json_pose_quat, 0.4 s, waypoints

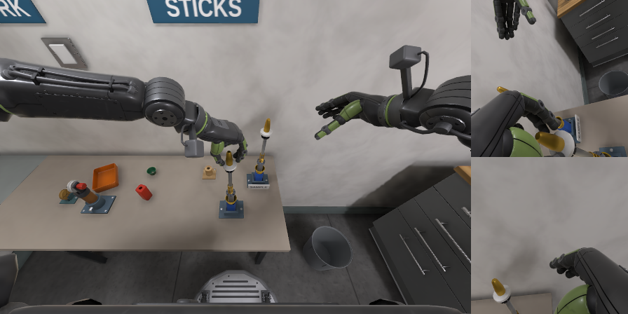R 461 -222 403, 23 63 -74, 94 -34 0, 96, tips 15 -12 123, 21 106 124, 4 106 125, -13 107 122, -28 104 102. L 400 16 322, 4 -2 -100, -40 91 -3, 28, tips 15 -25 125, 24 -69 125, 6 -68 125, -10 -40 66, -21 -39 60. Base. Head 0 49. Camera 101 -1 673, 66 0 -75, 0 -100 0
{"right": {"position": [0.461, -0.222, 0.403], "rotation": [0.207, -0.764, -0.535, -0.295], "gripper": 0.096, "thumb": [0.015, -0.012, 0.123], "index": [0.021, 0.106, 0.124], "middle": [0.004, 0.106, 0.125], "ring": [-0.013, 0.107, 0.122], "little": [-0.028, 0.104, 0.102]}, "left": {"position": [0.400, 0.016, 0.322], "rotation": [0.017, -0.207, 0.978, -0.012], "gripper": 0.028, "thumb": [0.015, -0.025, 0.125], "index": [0.024, -0.069, 0.125], "middle": [0.006, -0.068, 0.125], "ring": [-0.010, -0.040, 0.066], "little": [-0.021, -0.039, 0.060]}, "base": [0.000, 0.000, 0.000], "head": [0.000, 0.851]}

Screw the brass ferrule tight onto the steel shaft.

{"right": {"position": [0.461, -0.222, 0.404]}, "left": {"position": [0.398, 0.015, 0.322], "rotation": [0.008, -0.487, 0.873, -0.015], "gripper": 0.029, "middle": [0.007, -0.068, 0.125], "ring": [-0.010, -0.040, 0.065], "little": [-0.022, -0.039, 0.059]}, "head": [0.002, 0.850]}
